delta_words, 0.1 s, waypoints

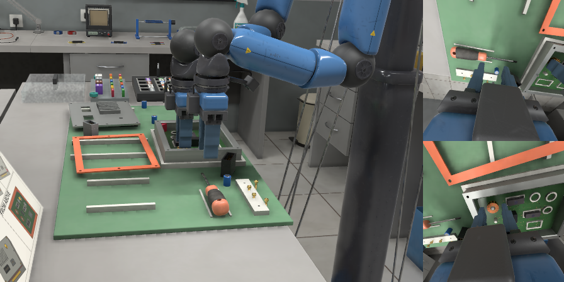R -46 423 1181, 0 100 0, -20 0 98, 37. L 12 375 1004, 0 100 0, -21 0 98, 41. Base. Camera 1342, 2 34 94, 100 -5 0

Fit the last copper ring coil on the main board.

R left 1 up 26 away 23 tipaway 0 open 20 L away 1 tipaway 0 B501500500
